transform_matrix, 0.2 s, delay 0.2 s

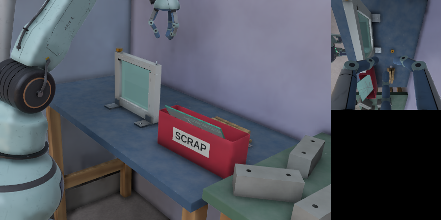R 482 255 309, 0 1 -100, 96 -27 0, 38, tips 0 -27 147, 24 14 146, -23 14 146. Base. Camera -85 -907 512, 42 83 -36, 90 -43 5
matrix: 0.268 0.963 0.002 0.482 0.963 -0.268 0.011 0.255 0.011 -0.001 -1.000 0.309; gripper: 0.038; thumb: 0.000 -0.027 0.147; index: 0.024 0.014 0.146; middle: -0.023 0.014 0.146
base: 0.000 0.000 0.000

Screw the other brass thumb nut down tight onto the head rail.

matrix: -0.415 0.910 0.003 0.533 0.910 0.415 0.007 0.208 0.005 0.006 -1.000 0.279; gripper: 0.039; thumb: 0.000 -0.027 0.146
